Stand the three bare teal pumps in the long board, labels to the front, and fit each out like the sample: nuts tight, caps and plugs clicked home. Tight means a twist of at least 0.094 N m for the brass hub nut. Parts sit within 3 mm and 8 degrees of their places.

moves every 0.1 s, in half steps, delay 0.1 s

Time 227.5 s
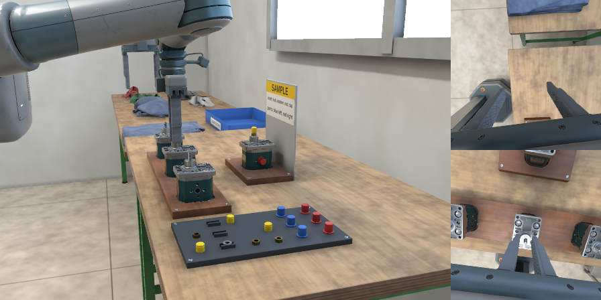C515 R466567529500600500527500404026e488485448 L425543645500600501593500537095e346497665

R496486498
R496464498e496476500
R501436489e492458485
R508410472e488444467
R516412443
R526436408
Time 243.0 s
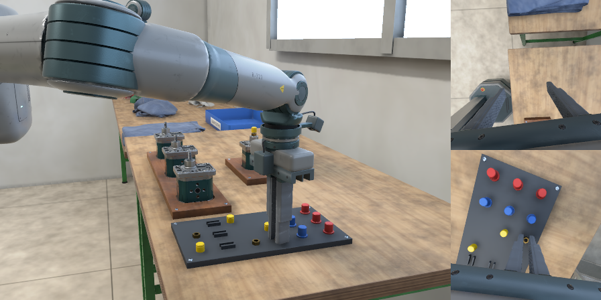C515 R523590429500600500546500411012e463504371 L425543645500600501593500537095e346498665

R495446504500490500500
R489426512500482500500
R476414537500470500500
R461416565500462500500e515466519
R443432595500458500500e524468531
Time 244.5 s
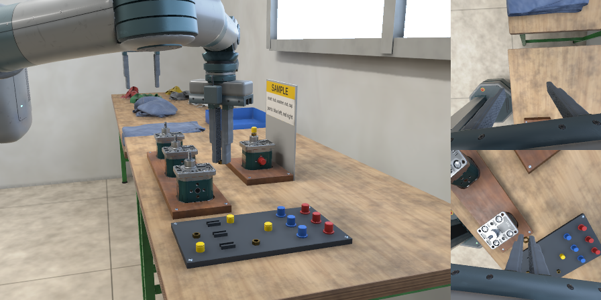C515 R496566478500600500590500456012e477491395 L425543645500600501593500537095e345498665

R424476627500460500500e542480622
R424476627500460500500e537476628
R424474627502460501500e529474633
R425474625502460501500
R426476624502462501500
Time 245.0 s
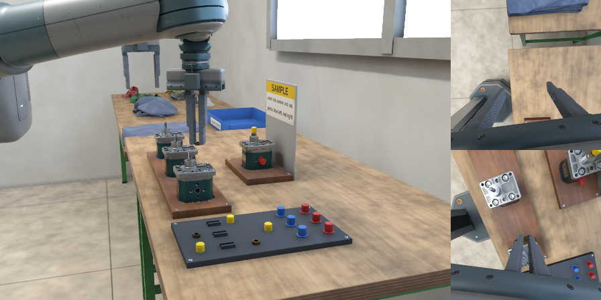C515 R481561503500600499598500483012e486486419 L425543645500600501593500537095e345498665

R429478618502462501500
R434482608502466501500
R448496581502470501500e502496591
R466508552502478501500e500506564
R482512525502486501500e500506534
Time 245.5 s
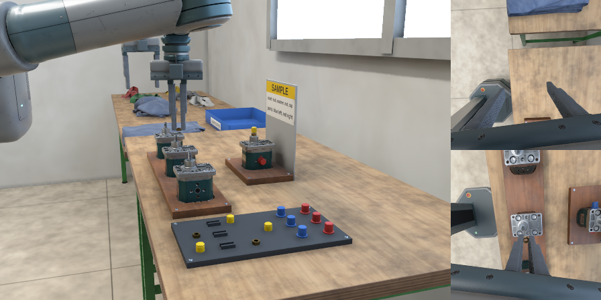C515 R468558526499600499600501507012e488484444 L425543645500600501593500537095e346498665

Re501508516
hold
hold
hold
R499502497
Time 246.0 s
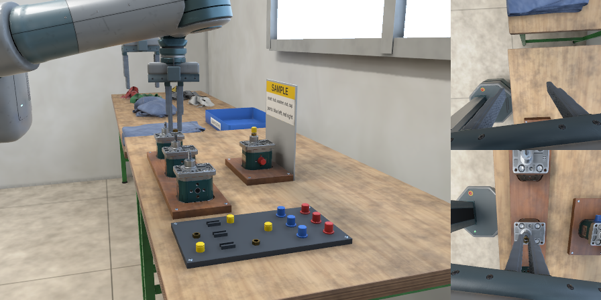C515 R466559529499600500599501513012e488484447 L425543645500600501593500537095e346497665

R498506495
R498512495
R498516495
hold
hold
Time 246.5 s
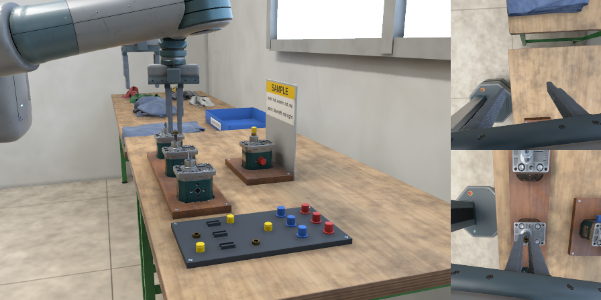C515 R466561529499600500599501513012e488485447 L425543645500600501593500537095e345497665

hold
hold
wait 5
R499506497
R499512497
R497516496
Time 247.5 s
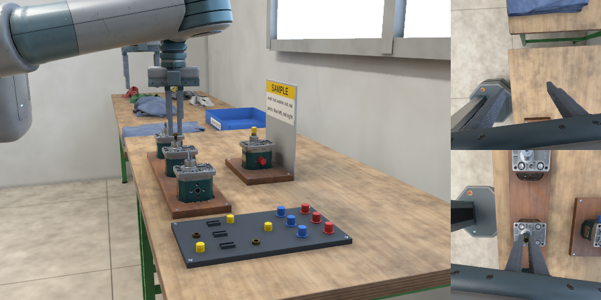C515 R466563529499600500599501513012e488487447 L425543645500600501593500537095e345497665

R499512497501508498500
R499506497501546498500
R499502497500590500500e498492504
R499500497500626500500
R499500497500644500500
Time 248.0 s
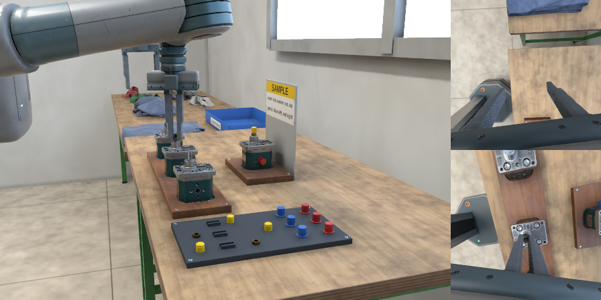C515 R466565529499600500599501486012e488487447 L425543645500600501593500537095e345497665

R499500497500650500500e496480503
R499500497500652500500
R499500497500654500500
R499500497500654500500e495478504
R499500497500654500500
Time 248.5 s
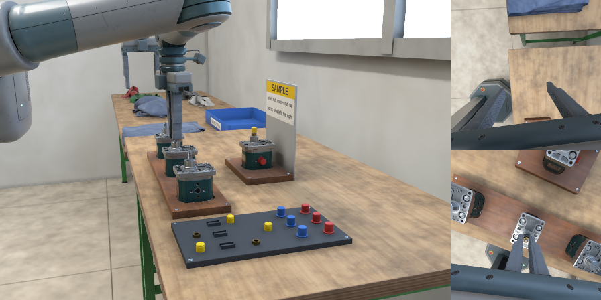C515 R466565529500600500540500408012e488483447 L425543645500600501593500537095e346497665

R499500497500654500500
R499500497500654500500e494476508
R499500497500654500500
R499500497500654500500
R499500497500654500500e493474510
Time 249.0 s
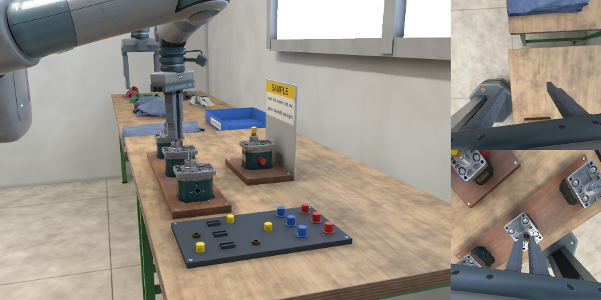C515 R466565529500600500441500419012e487479448 L425543645500600501593500537095e346498665

R499500497500654500500
R499500497500654500500
R499500497500652500500e491470509
R499500497500652500500
R499500497500654500500
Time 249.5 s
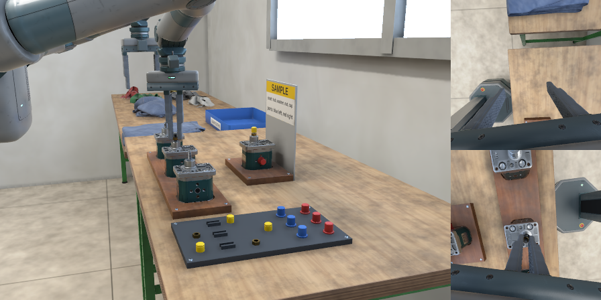C515 R466565529500600500400500510012e485473449 L425543645500600501593500537095e346497665

R499500497500654500500e488468514
R499500497500654500500
R499500497500654500500
R499500497500654500500e485466515
R499500497500654500500
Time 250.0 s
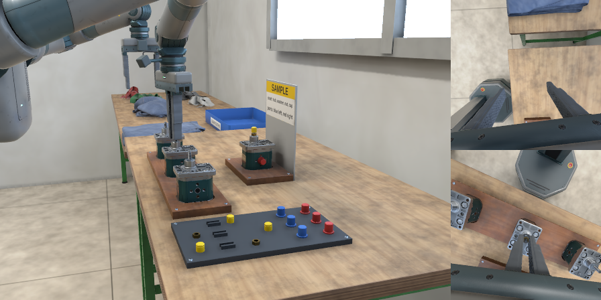C515 R466565529500600500458500591012e483467451 L425543645500600501593500537095e346497665

R499500497500654500500e482460518
R499500497500654500500
R499500497500652500500e477458522
R499500497500646500500
R499500497500606500500
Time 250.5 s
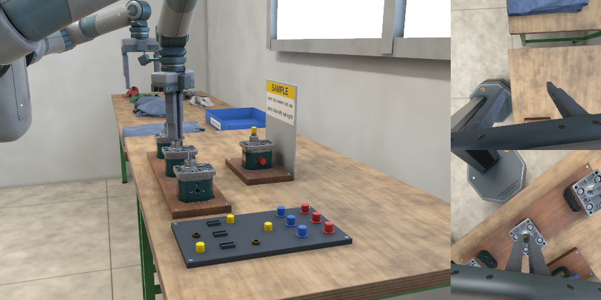C515 R466565529500600500557501582012e479459454 L425543645500600501593500537095e346497665

R499500497500562500500
hold
hold
hold
hold
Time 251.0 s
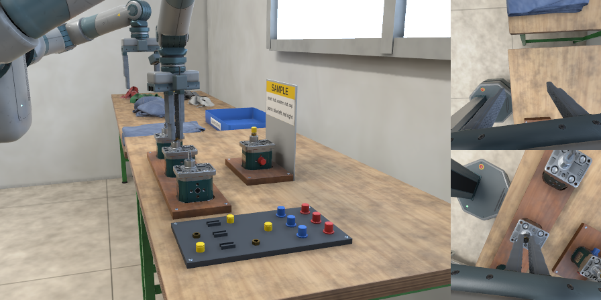C515 R466565529499600500583501556012e477455456 L425543645500600501593500537095e346497665

R499500497500456500510
R499500497500410500500e515528492
R498498499500372500500
R497498496501358498500
R497498496501354498500e521544486
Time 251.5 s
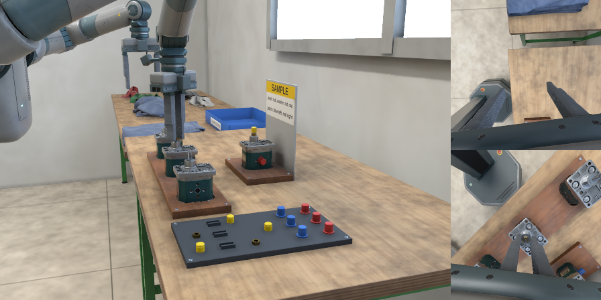C515 R466565529499600499550501586022e478458455 L425543645500600501593500537095e346498665

R497498496500352500500
R498498499500352500500e518540491
R499498497500352500500
R499498497500352500500
R499498497500352500500e514536491
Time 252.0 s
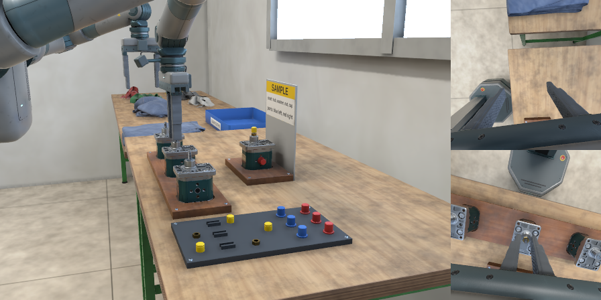C515 R466565529500600500454500589022e482466452 L425543645500600501593500537095e346497665

R499498497500352500500
R499500497500352500500e512534495
R498498499500352500500
R499500497500352500500e510528494
R499498497501352498500
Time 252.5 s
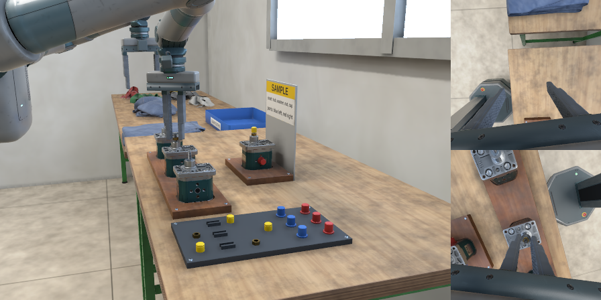C515 R466565529500600499400500509022e485473450 L425543645500600501593500537095e346497665

R499500497501352498500
R497498496500352500500e508530497
R498498499500352500500
R499498497500352500500e506524497
R498498499502350501500
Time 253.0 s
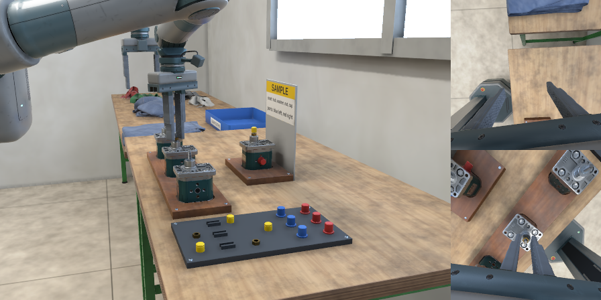C515 R466565529500600500439500421022e486478449 L425543645500600501593500537095e345497665

R499500497500350500500
R497500496500352500500e505524498
R499500497501352498500
R499498497502352501500
R496498498502352501500e504524500
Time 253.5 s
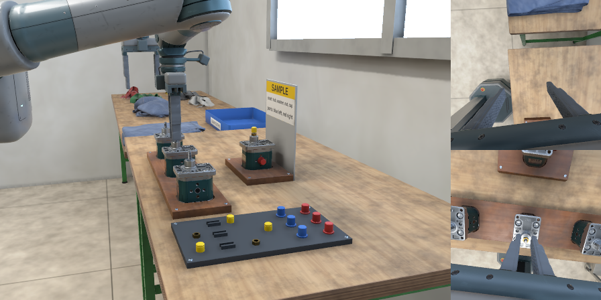C515 R466565529500600500534500406022e488483448 L425543645500600501593500537095e345498665

R499498497500358500500
R499498497501396498500
hold
hold
R497498496500492500500
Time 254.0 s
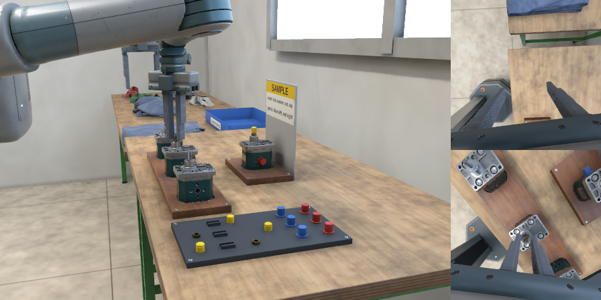C515 R466565529500600500589500454022e488486447 L425543645500600501593500537095e346497665

hold
hold
hold
R498498499500544500478e499492502
R498500499500590500500
R498500499500626500500e496482507
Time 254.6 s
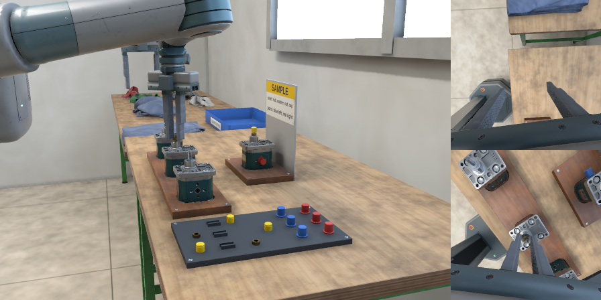C515 R466565529500600500588500453012e488486447 L425543645500600501593500537095e345497665

R499500497500642500500
R499500497500646500500
R499500497500648500500e495480504
R499500497500648500500
R499500497500648500500
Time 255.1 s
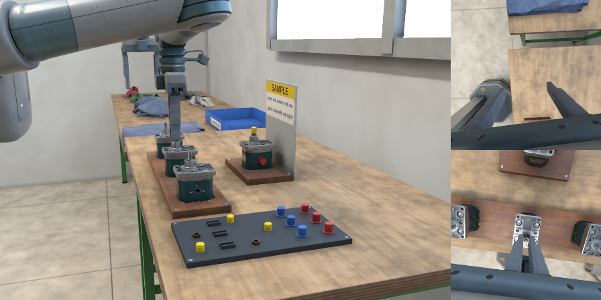C515 R466565529500600500516500401012e488483448 L425543645500600501593500537095e345497665

R499500497500648500500e494476508
R499500497500648500500
R499500497500648500500
R499500497500648500500e493474510
R499500497500648500500
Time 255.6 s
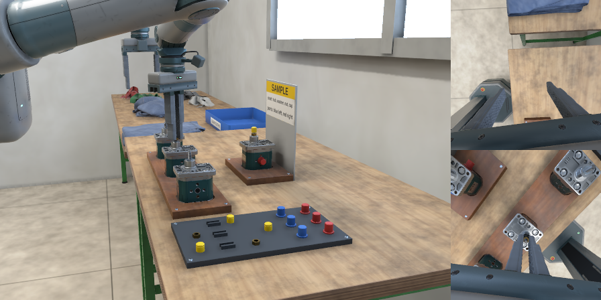C515 R466565529500600500426500433012e486478448 L425543645500600501593500537095e346498665

R499500497500648500500
R499500497500648500500e492474511
R499500497500648500500
R499500497500648500500e489470512
R497500496500648500500
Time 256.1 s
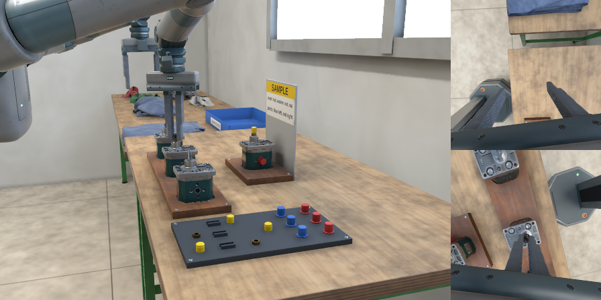C515 R466565529500600500404500527012e485472450 L425543645500600501593500537095e346497665

R497500496500650500500e487468511
R497500496500648500500
R497500496500648500500e486466513
R497500496500648500500
R497500496500648500500e484464517
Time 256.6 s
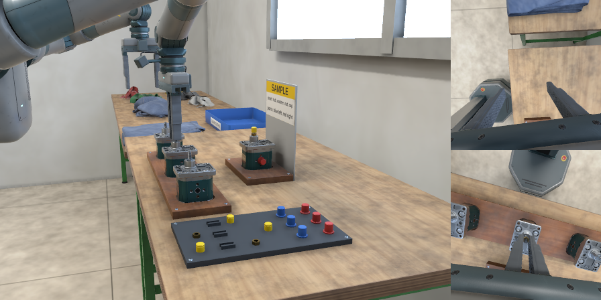C515 R466565529500600499471501596012e482466452 L425543645500600501593500537095e346498665

R497500496502648501500
R496500498502648501500e481462519
R496500498500642500500
R498500499500604500500
R498500499500560500500
